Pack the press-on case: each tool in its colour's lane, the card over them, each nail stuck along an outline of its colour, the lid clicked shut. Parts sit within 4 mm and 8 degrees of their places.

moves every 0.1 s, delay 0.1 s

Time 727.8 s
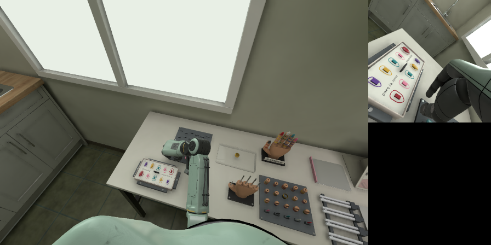C548 R487697366500597523408491537007t519537649i521575650m508553586r487548580e509668264 E541549

R531502506510500496500
R521502504508500497500m500500502
R512502502505500498500
R506502501
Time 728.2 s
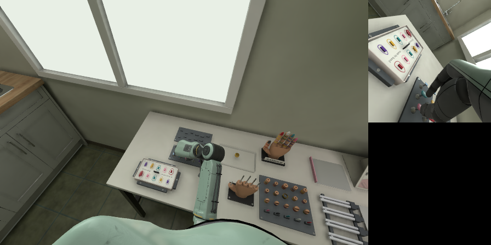C548 R501697369504593537407490536008t519537649i521575650m508553589r487548580e511668260 E541549

hold
R500500500
hold
hold
hold
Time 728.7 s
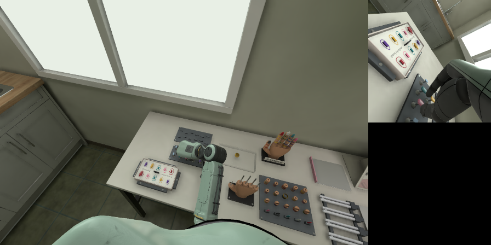C548 R503698369505592539407490536008t519537649i521575650m508553589r487548580e511668260 E541549

R500504500
R500509500
R500510500
R500509500
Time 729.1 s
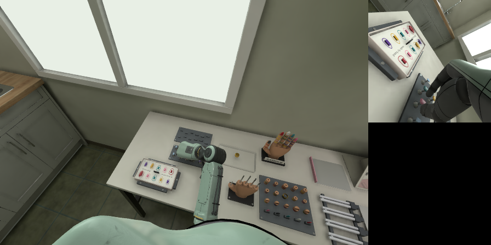C548 R503700369505592539407490536008t519537649i521575650m508553589r487548580e511669259 E541549

R500506500
R500504500
hold
R500501500
